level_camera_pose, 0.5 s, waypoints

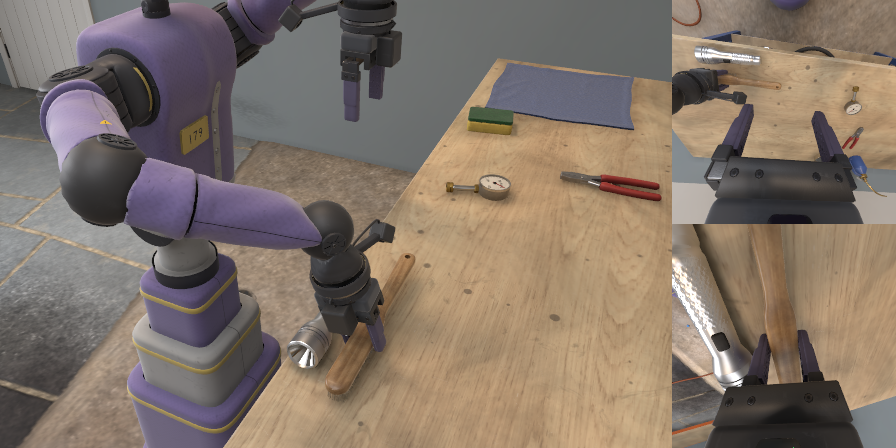R 31 537 512, 26 97 3, 88 -22 -42, 30. L 35 300 704, -1 100 0, 43 0 90, 68. Camera 567, 0 58 82, 100 1 0
R508634378526597503588478458030 L509575426499600500543500590068

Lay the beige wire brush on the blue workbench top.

R508635378526596503588477458046
